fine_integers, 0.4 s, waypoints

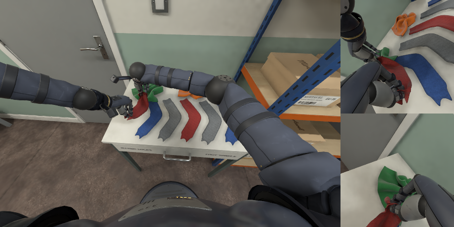R 641 118 902, 1 0 -100, 98 20 1, 0, tips 16 37 125, 22 50 126, 7 49 126, -12 47 121, -28 49 109. L 485 166 903, 3 -2 -100, -79 62 -3, 0, tips 15 -37 125, 22 -50 126, 5 -48 126, -12 -47 122, -28 -49 109. Base. Head -5 52. Camera 125 -7 1348, 61 -5 -79, -9 -100 0
64128,11841,90209,19858,24258,165,0,1590,3687,12504,2160,5011,12560,691,4921,12629,-1248,4683,12122,-2762,4928,10912,48534,16552,90278,-13655,28105,-460,0,1531,-3709,12504,2194,-5010,12557,525,-4826,12578,-1242,-4651,12198,-2753,-4893,10900,0,0,0,-876,9069

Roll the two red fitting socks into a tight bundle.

64124,11849,90210,19859,24255,162,0,1993,7560,10450,1836,2754,11473,476,3693,11923,-1243,4710,12158,-2772,4966,10905,48526,16562,90276,-13652,28107,-458,0,1979,-7578,10456,1875,-2862,11432,495,-3684,11939,-1242,-4645,12199,-2750,-4908,10912,1,0,-197,-860,9070
